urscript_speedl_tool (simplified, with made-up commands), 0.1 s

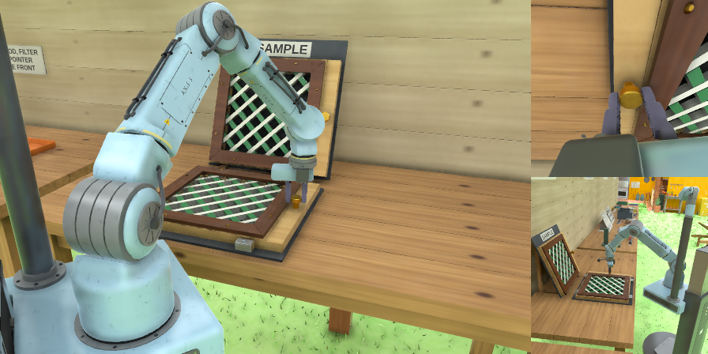R 94 462 1008, 0 100 0, -100 0 9, 28. Base. Camera 524, 0 37 93, 100 0 0

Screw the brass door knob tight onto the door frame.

speedl(in_tool([0.037, 0.006, 0.000, 0.01, -0.01, 2.15]), a=5)
rq_move(255)
set_base([0.000, 0.000, 0.00])
